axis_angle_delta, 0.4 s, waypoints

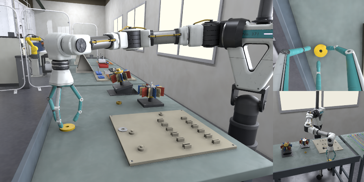R 659 -483 873, 0 0 -100, -31 95 0, 66, tips 0 -40 199, 34 20 199, -34 20 199. Base. Camera 961 174 1179, -71 -66 -25, -69 73 4

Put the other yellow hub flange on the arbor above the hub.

position: -0.8 0.6 -2.1; rotation: -0.19 -0.37 0.91 0.3; gripper: 6.7; thumb: 0.0 0.0 0.0; index: 0.0 0.0 0.0; middle: 0.0 0.0 0.0
base: 0.0 0.0 0.0
